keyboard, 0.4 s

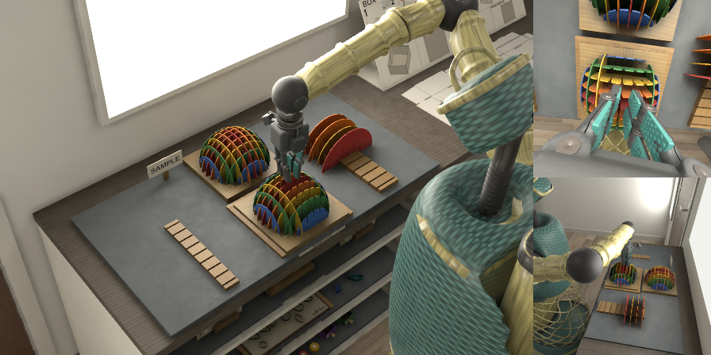R 54 1149 1298, 0 100 0, 87 -1 49, 16. Base. Camera 2063, 0 67 74, 100 0 0

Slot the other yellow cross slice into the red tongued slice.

> d49 w72 e25 x7
